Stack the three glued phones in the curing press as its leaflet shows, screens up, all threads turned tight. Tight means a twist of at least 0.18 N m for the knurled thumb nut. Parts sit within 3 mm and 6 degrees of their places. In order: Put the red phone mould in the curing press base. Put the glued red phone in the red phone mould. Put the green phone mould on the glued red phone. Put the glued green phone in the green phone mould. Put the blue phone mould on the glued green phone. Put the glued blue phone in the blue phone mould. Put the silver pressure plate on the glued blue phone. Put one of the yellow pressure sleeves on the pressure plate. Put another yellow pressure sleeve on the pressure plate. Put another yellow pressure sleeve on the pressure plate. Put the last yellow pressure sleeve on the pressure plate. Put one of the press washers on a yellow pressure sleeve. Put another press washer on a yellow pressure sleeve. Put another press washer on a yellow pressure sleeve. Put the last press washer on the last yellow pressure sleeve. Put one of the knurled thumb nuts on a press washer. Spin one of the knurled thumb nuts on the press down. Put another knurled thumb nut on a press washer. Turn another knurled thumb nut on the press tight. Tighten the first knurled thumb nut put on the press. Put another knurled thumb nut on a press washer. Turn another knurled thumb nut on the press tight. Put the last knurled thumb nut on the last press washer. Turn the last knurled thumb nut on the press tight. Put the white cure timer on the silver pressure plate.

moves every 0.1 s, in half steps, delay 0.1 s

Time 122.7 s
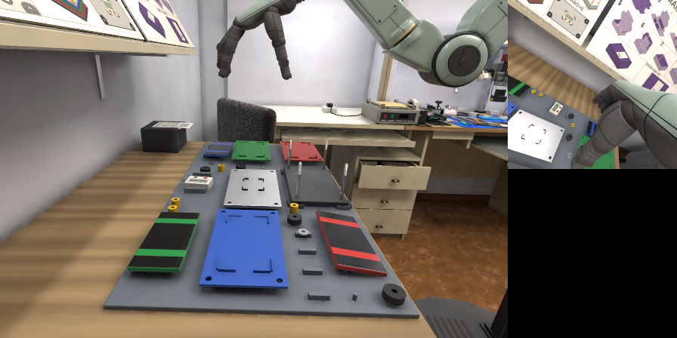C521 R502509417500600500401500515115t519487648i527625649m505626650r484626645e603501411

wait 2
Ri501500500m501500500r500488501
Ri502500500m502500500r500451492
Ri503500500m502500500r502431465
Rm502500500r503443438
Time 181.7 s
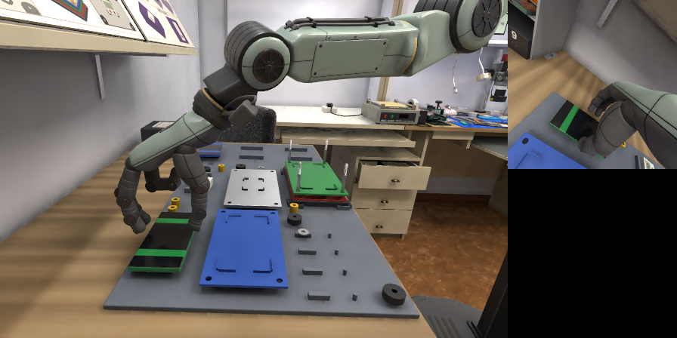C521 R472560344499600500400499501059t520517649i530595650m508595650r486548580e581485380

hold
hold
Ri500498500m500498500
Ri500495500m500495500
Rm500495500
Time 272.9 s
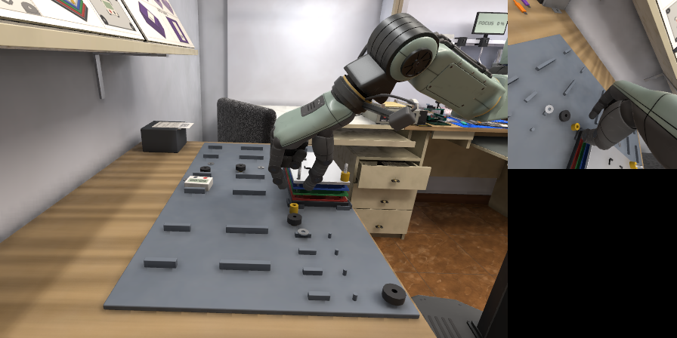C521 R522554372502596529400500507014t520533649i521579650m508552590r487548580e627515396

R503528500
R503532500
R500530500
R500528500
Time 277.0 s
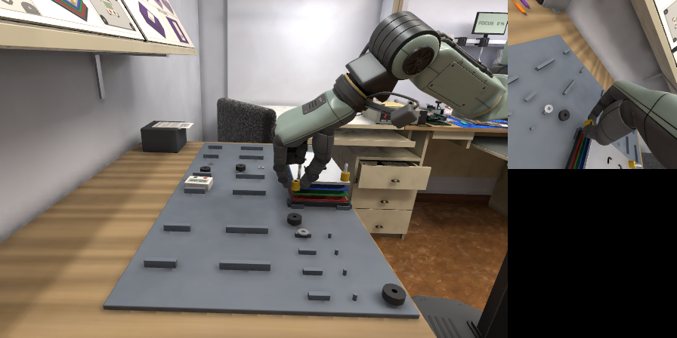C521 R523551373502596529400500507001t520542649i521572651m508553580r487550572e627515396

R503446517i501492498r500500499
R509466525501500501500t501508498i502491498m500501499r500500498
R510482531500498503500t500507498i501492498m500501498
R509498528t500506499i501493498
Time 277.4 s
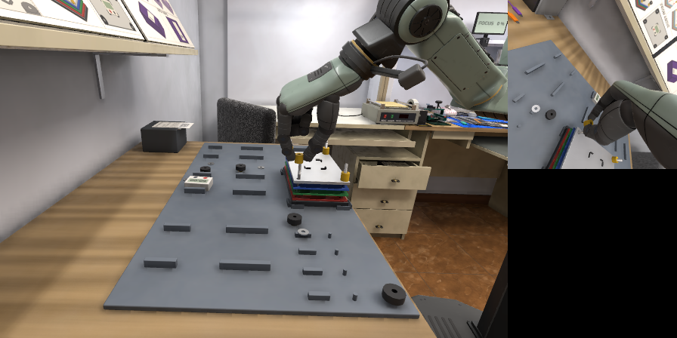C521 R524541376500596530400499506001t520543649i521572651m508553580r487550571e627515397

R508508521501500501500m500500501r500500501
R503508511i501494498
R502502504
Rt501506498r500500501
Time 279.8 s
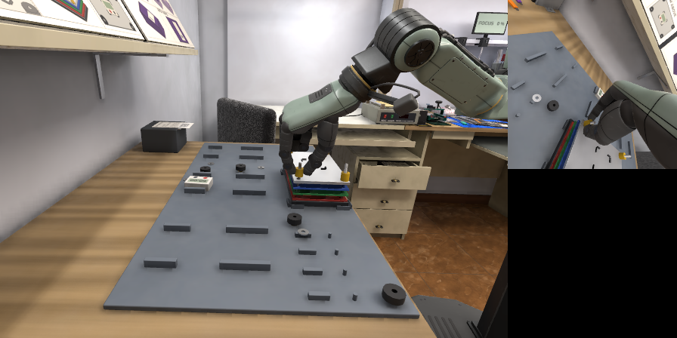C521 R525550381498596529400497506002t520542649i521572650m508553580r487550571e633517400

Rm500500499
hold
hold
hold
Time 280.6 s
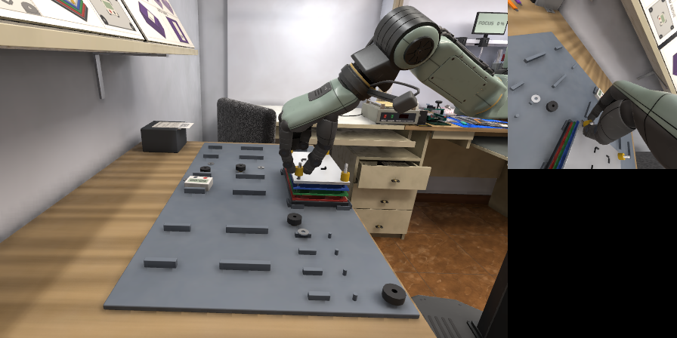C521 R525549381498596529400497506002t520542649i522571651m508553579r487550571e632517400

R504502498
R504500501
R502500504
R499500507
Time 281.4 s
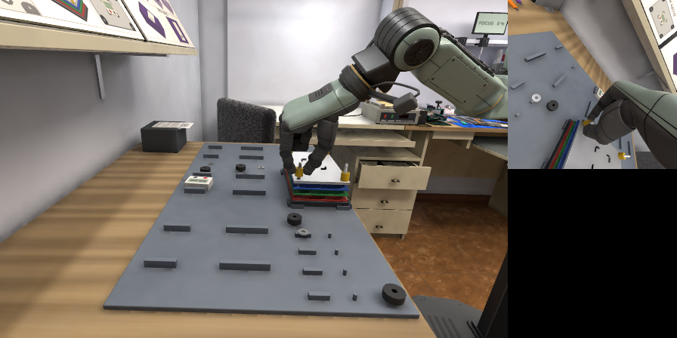C521 R525550381498596529400497506002t521542649i522572651m508553580r487550571e633517400

hold
hold
R500502500m500499501
R500504500
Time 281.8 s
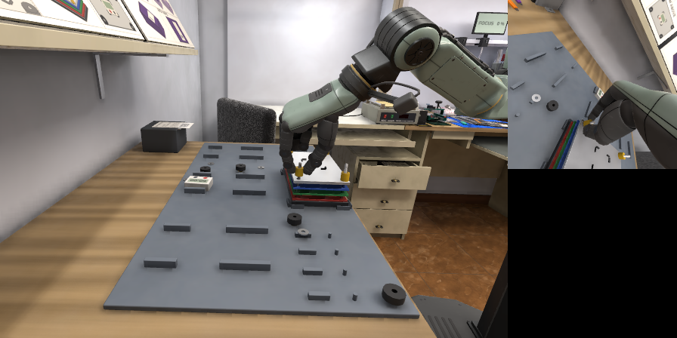C521 R525550381498596529400497506002t521542649i521572651m508554580r487550571e633517400

R500506500
R500508500
R500508500
R500506500
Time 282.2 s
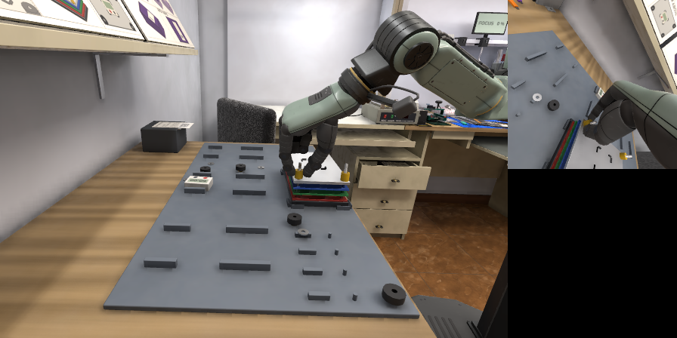C521 R525551381498596529400497506001t521542649i521572651m508553581r487550571e633517400

hold
Ri501493498
Ri501494498m500500499
Rt500504499i501495499
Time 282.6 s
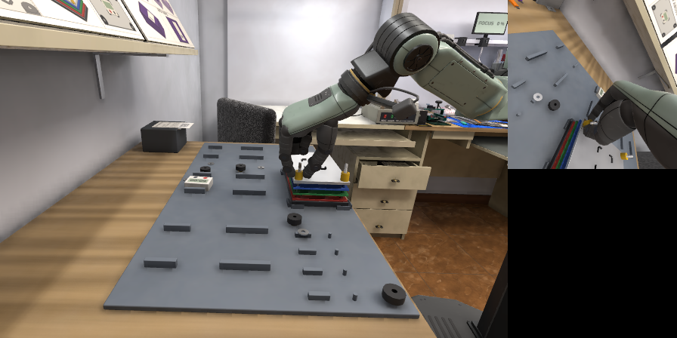C521 R525552381498596529400497506001t520542649i521572651m508553581r487550571e633517400

Rt500501500i500498500m500501500
Rt500499500i500501500m500500501
hold
Rt500499500i500501500
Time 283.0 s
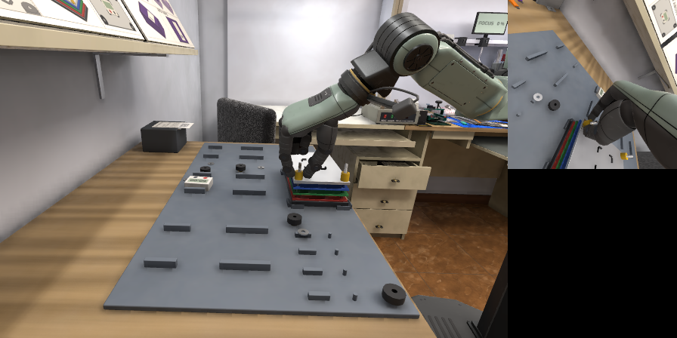C521 R525552381498596529400497506003t520541649i521573651m508553581r487550571e633517400

Rt500499500
Rt500496500i499503500
Rt500492500i499506499m500500502r500499502
Rt500491500i500504499r500498505
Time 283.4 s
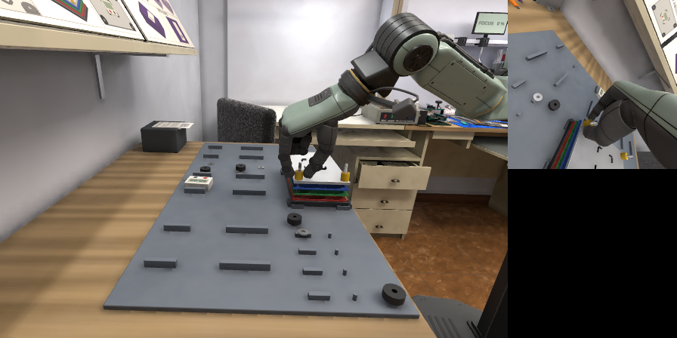C521 R525552381498596529400497506005t520540648i521575651m508553581r487550571e633517400

Rt500492500m500500503r500499506
Rm500500503r500499505
Rr500500503
Rm499500503r500500502
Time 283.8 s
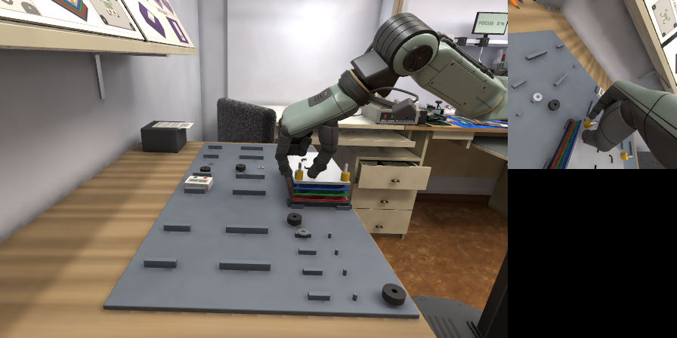C521 R525552381498596529400497506015t519532648i521578650m508553585r487548579e633517400

hold
Rt500500501m500500503
hold
R500496500m500500502
R500480500t500501500
R500462500t500502500
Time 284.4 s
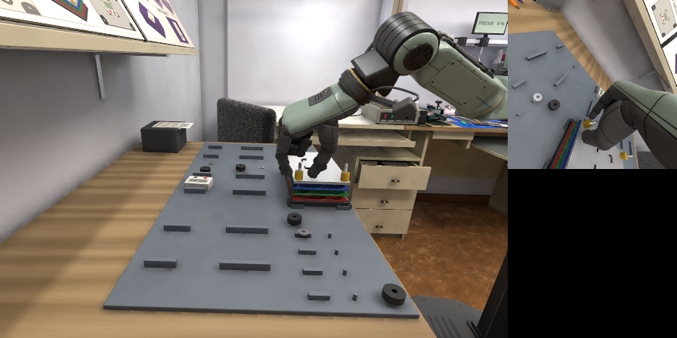C521 R525551381499596529400497506015t519532649i521578650m508552589r487549580e633517400

R500454500
R500456500t500502500
R500474500
hold
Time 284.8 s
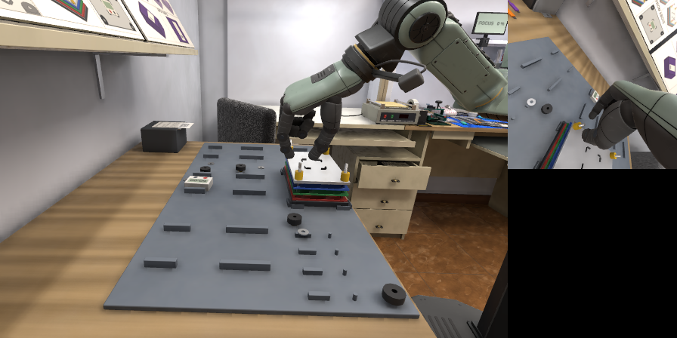C521 R525542381498596529400496506012t519534649i521578650m508552590r487549580e631516399

R500500500
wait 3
Rt500499500i499502501
Rt499489502i498513502
Rt499472502i498530501
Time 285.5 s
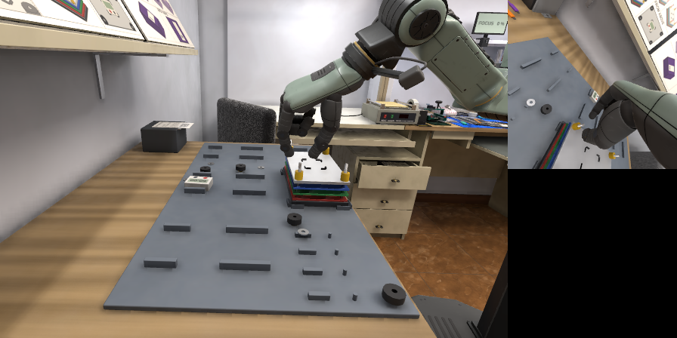C521 R525541381498596529400497506014t519534649i520580651m508552590r487549580e630516399

Rt501463500i500534499
Rt501465497i500531496
hold
Ri500508498
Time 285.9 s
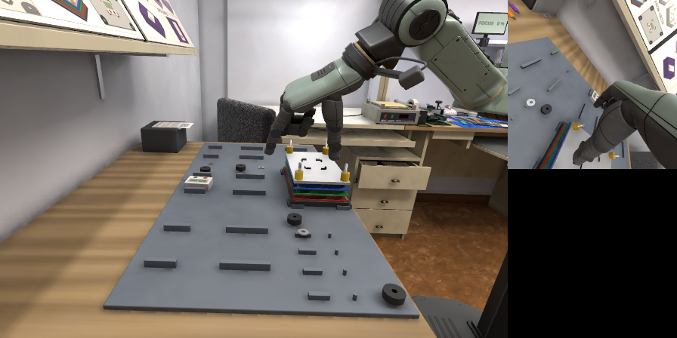C521 R525541381498596529400497506069t520497650i519617650m508552590r487549580e630516399

Rt500497499
hold
hold
R497496506
R495492511497500500500
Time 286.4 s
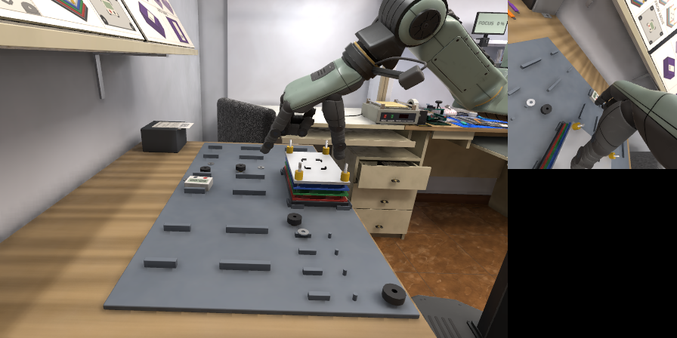C521 R525541381498596529400497506083t520487647i519625648m508552590r487549580e630516399

R494490519496500499500
R492490526496500499500t500506501i500498500
R490488534494500500500t500510501i500495501
R487486540494500500500t500512501i500493501
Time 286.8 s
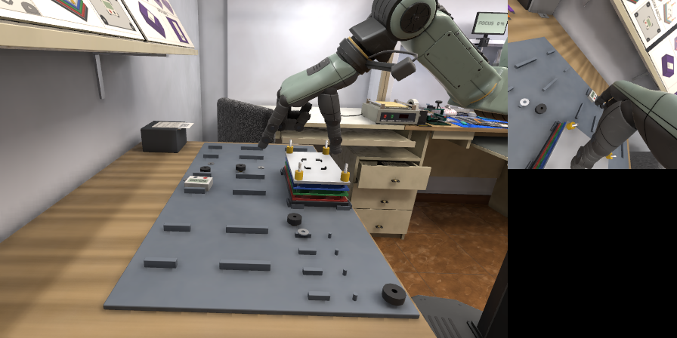C521 R524540385499596527400497506081t520489648i519624649m508552590r487549580e630516400

R485484546494500500500t500511500i500491501
R483484550493500499500t500510500i500490501
R483486553492500500500t500510500i500490500
R482488554492500500500t500509497i500490500
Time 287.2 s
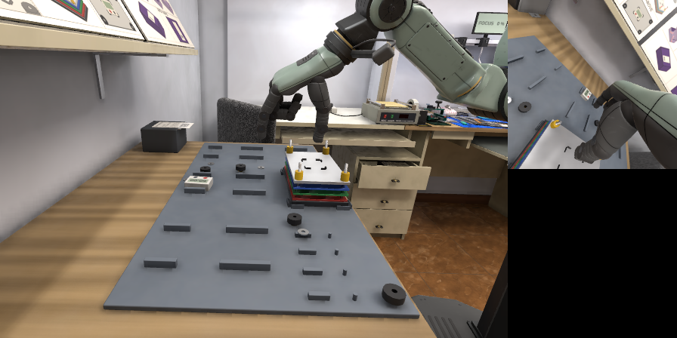C521 R521537393499597523400498506062t520502649i520615650m508552590r487549580e627516403

R482490554492500500500t500510490i500490496
R482492557492502500500t501511483i500490490
R482494557492502500500i501490486
R482498557492500500500t501506490i502491485
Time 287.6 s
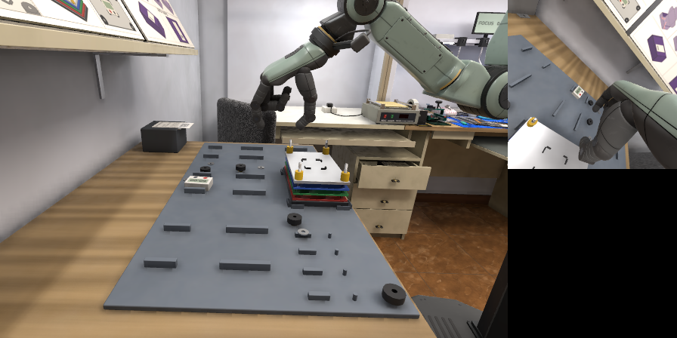C521 R517534406499599515400498506038t520518639i520598645m508552590r487549580e624515406

R483502556492500500500t501507496i502491491
R482508554492500500500t501509498i502491496
R482514552493500499500t500509499i501491499
R483520550493500499500
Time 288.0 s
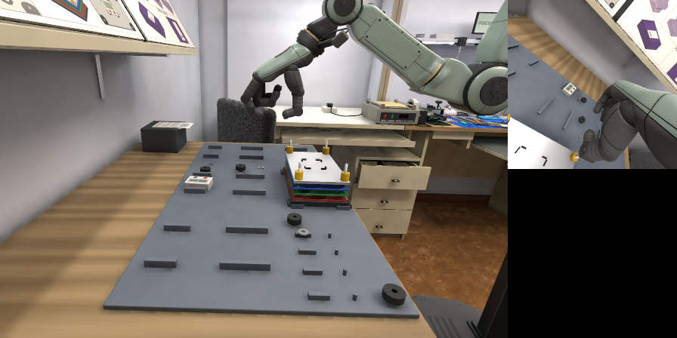C521 R512535418500600508400499506023t522527629i522585631m508552590r487549580e621514410

R486528547492500500500i501495500
R487536540t501499500
R490542531496502502500t501500500i500497500
R492548523496502502500t501502500
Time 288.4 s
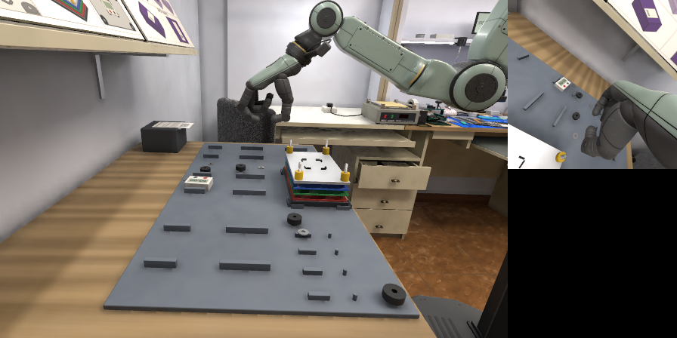C521 R509541428500600503400500506013t522533629i524578631m508552590r487549580e618513414

R495554517497500500500t500499500
R498554511t500502499i501497499m500500498r500500499
R499550507t500501500i500500499m500501500r500499500
R500544503t500501500i500499500m500500501r500499500
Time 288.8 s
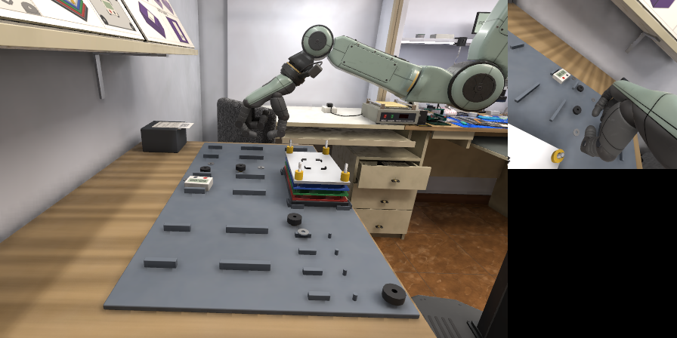C521 R508552432501600500400501506012t522533628i524576630m508552589r487549579e619513416

R501538501t500501501i500501501m500500501r500500501
R501534501t500501500
R500528500i500501500
R500520500
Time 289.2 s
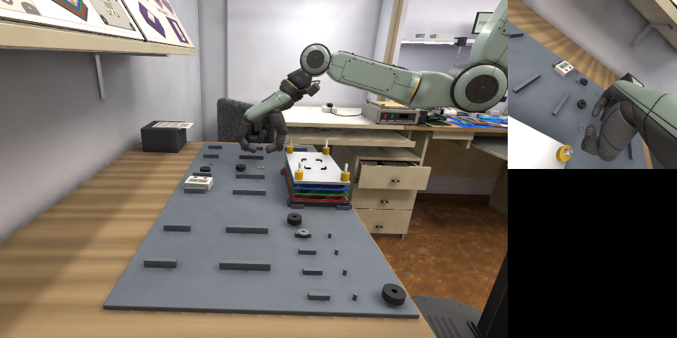C521 R508560433501600500400501506010t523535629i524576631m508552590r487548580e621514415

R500510500
hold
hold
hold
hold
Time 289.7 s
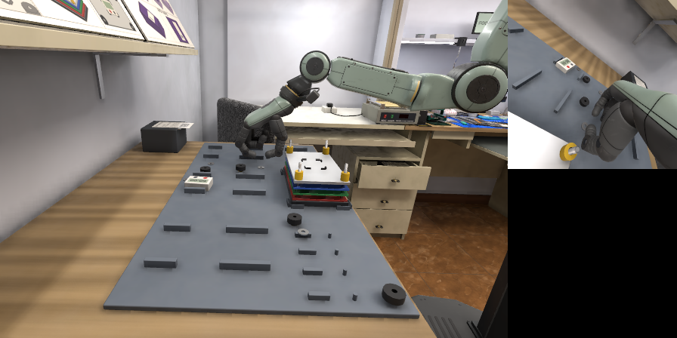C521 R508564433500600500400500507010t523536629i524577631m508552590r487548580e621514415

R500512500
R499524501
R500526500
R500520500499500501500
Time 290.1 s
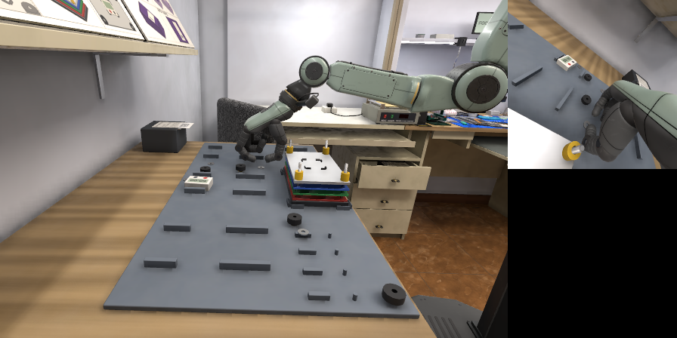C521 R508567433500600500400500506010t523536629i524577631m508552590r487548580e621514415

R500516500
R500512500
R500506500
hold
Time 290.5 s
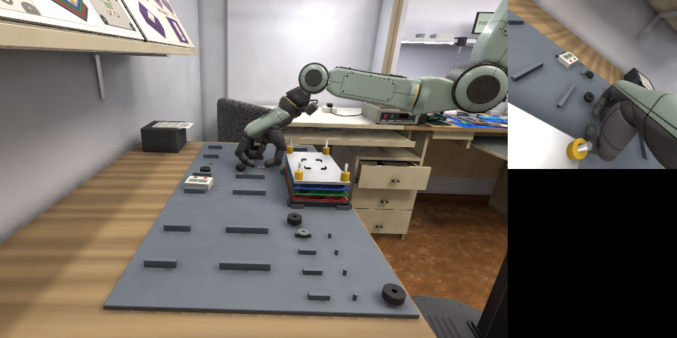C521 R507571433500600500400500506010t523536629i524577631m508552590r487548580e621514415

hold
hold
hold
R501498499
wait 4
R500502500
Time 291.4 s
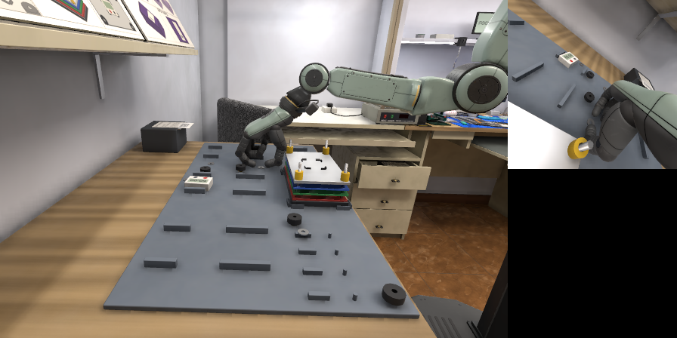C521 R508571433500600500400500506010t523536629i524577631m508552590r487548580e622514415

hold
R500502500
R500502500t500503500i500497500
Rt499505500i500495500
hold
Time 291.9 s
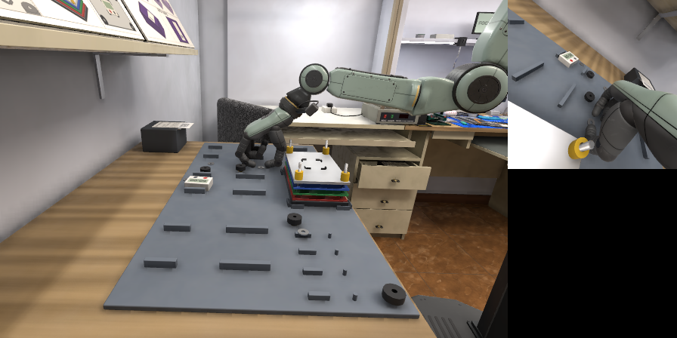C521 R508571433500600500400500506009t523536629i524576630m508552590r487548580e622514415

Rt500502500i501495500
Rt500501500i500495500
Ri500495500
Rt500498500i500499500
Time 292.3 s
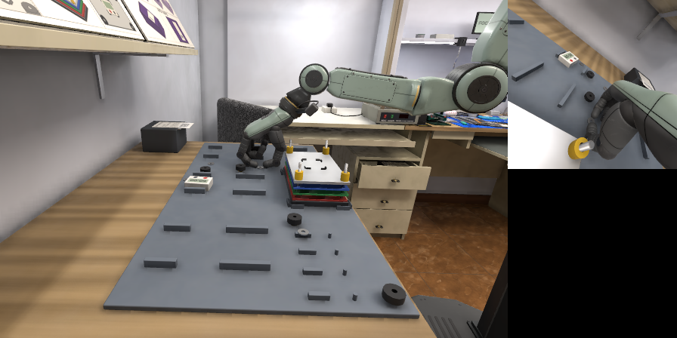C521 R508571433500600500400500507002t522540629i524570630m508552590r487548580e622514415

Rt500501499i500498499m500500499r500500498
Rt501504498i501496498m500500496r500500496
R500502500
Rm500500496r500500496
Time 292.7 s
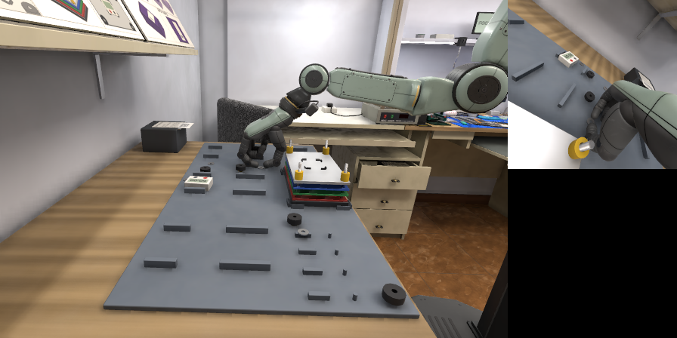C521 R508571433500600500400500507003t522539629i524569630m508552588r487548578e622514415

Rm500500496r500500497
Rm500500496r500500497
Rm500500496r500500497
hold
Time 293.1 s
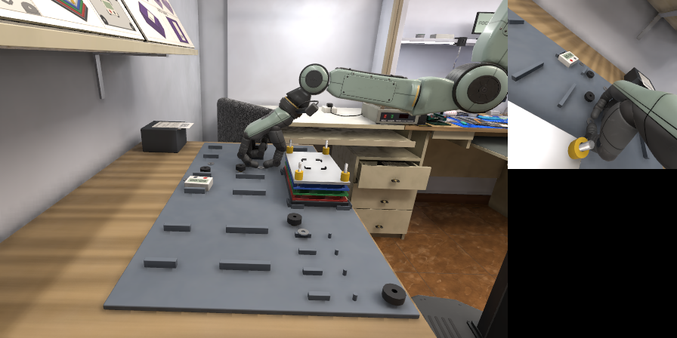C521 R508571433500600500400500507003t522539629i525569630m508553583r487548574e622514415

Rm500501497r500501497
hold
R500496500t501507498i501494498r500502499
R500486500t501509496i501492496m500500499r500502499
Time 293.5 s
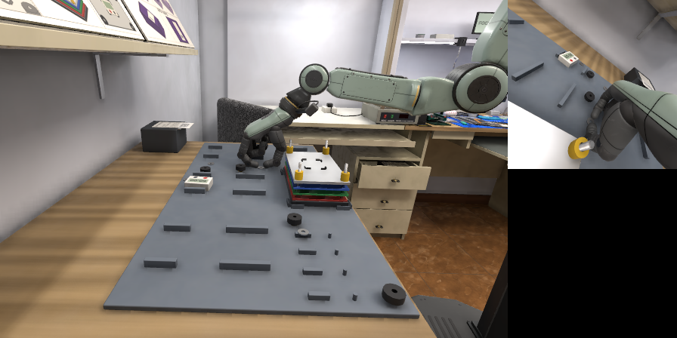C521 R508571433500600500400500507003t522539629i525569630m508553579r487549570e622514415

R503474500i501493496m500500498r500501498
R504462498t501505498i501495498r500501498
R510454498500498500500t501504498i501496498
R515446495500496500500
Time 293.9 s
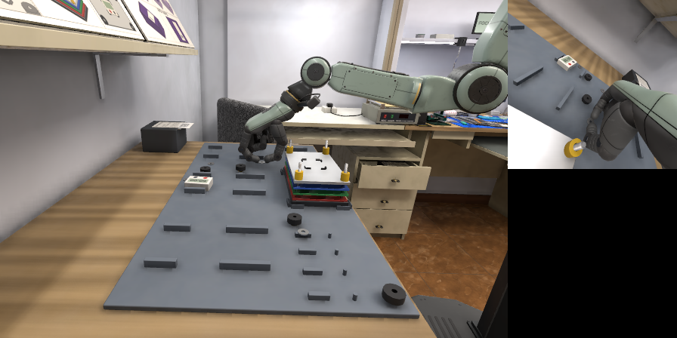C521 R508566433500600500400500507003t522540629i524569631m508554577r487551568e622514415

R528442493500492500500t501505498
R541438492500488497500t501506497i501495497
R556442487500486497500t501507497i501494497
R569450482500482500500i501493496
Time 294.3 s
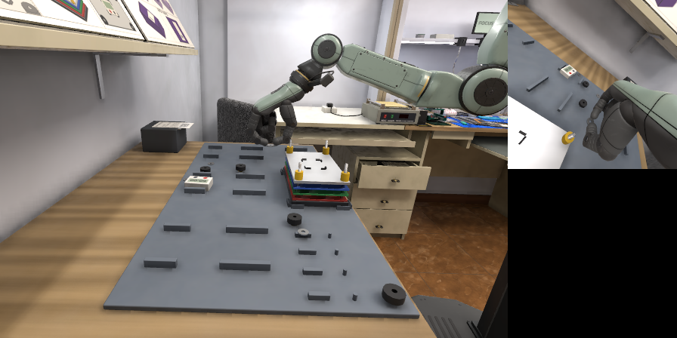C521 R514553432500600500400500501003t522540629i525569631m508554576r487552568e626515415

R579464480500480500500t501509496i501492496
R581476480500478497500i502491495m500501499
R577490482500480497500
R567498484499482499500
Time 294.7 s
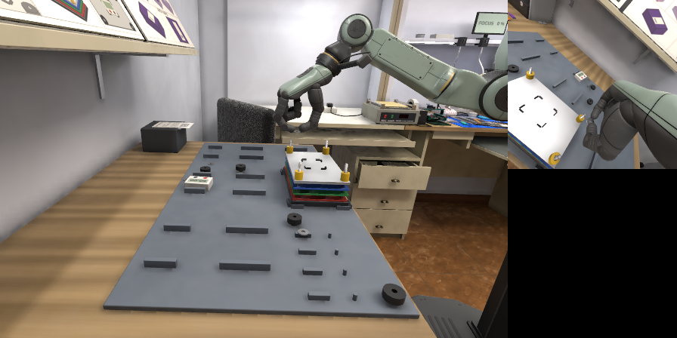C521 R531544427499600501401499486003t522540629i524569631m508554576r487552568e637518412

R558506485497484497500
R545510490500488497500
R534514493500492497500
R521514495499494499500
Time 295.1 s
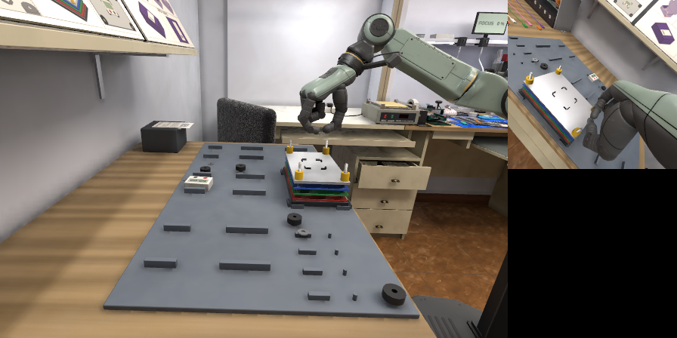C521 R543545425499600500403499476003t522540629i525569631m508555576r487552568e647519409

R511512497
hold
hold
hold
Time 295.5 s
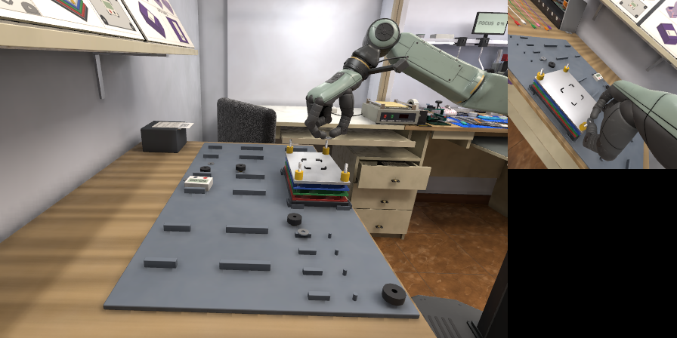C521 R547547424500600500404500472003t522540629i525569631m508555576r487552568e650519408

R500502500
R499504501
R499506501
R499508501
R500510500
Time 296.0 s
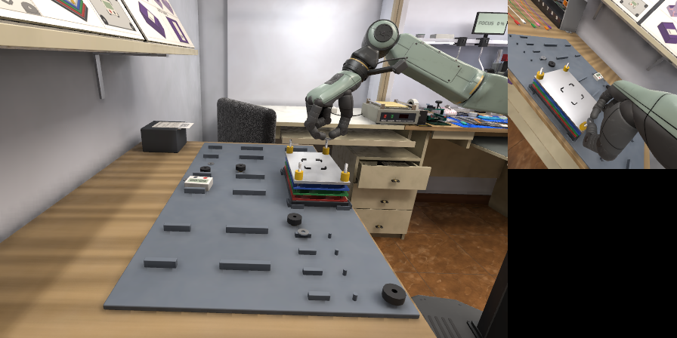C521 R547548424500600500404500472003t522540629i525569631m508555576r487552568e650519408

R500510500
R500508500
R500508500
R500510500
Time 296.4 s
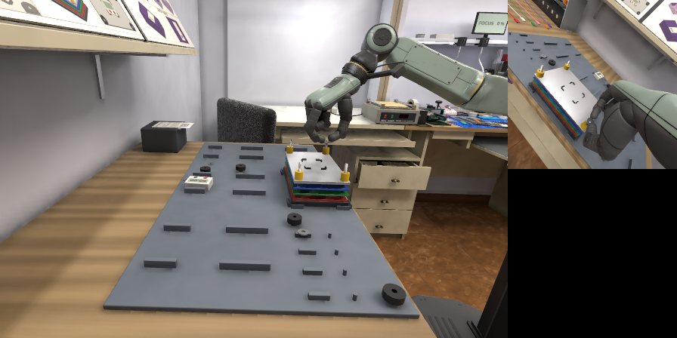C521 R546550424500600500404500473003t522540629i525569631m508555576r487552568e651519408

R500510500501498501500
R500508500
R500508500500500500500
R500508500
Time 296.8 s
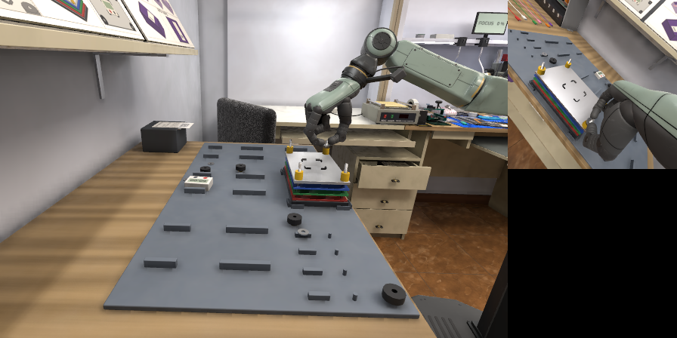C521 R546552424500600500404500472003t522540629i525569631m508555576r487552568e651519408

hold
hold
hold
Rt501505498i500496498
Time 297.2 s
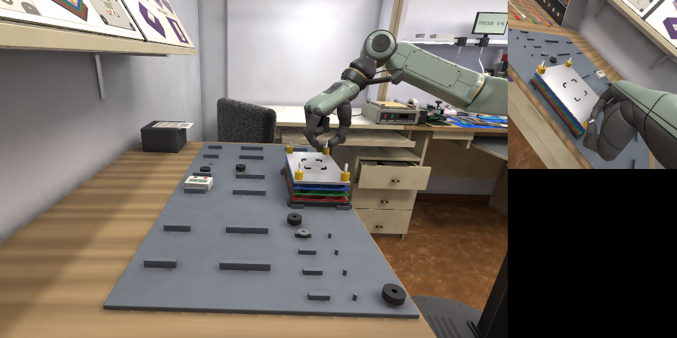C521 R546553424500600500404500472003t522540629i525569631m508555576r487552568e651519408

Rt500499500i500499500
Ri500501500
Rt500499500
Rt500499500i500502500m500500501r500500501
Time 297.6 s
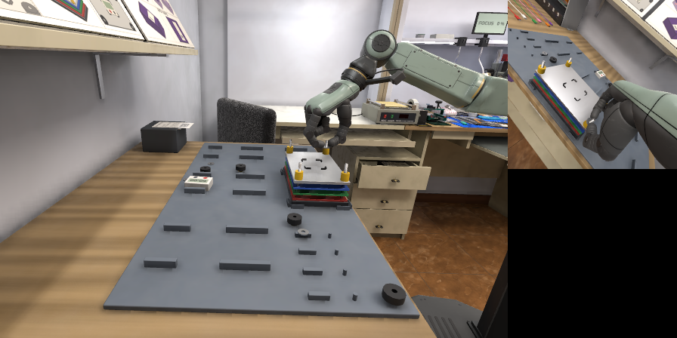C521 R546553424500600500404500472004t522539629i525569631m508555576r487552568e651519408

Rt500496500i499506500m500499506r500498505
Rt500497500i499506500m500499507r500499506
Rt500499500m500500507r500499506
Rm500500507r500499506
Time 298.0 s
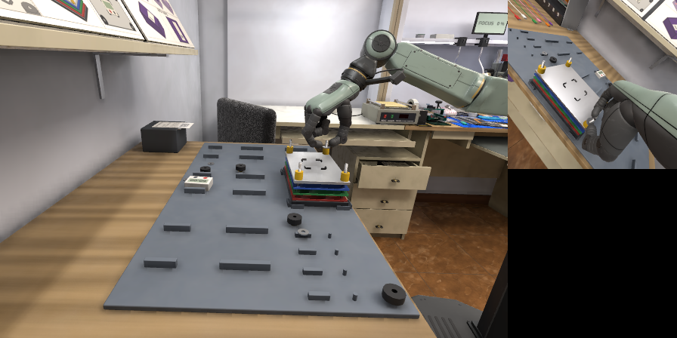C521 R546553424500600500404500472009t522536629i524575631m508553581r487550572e651519408

Rm500499506r500498505
Rm500499504r500499504
hold
Rm500500501
hold
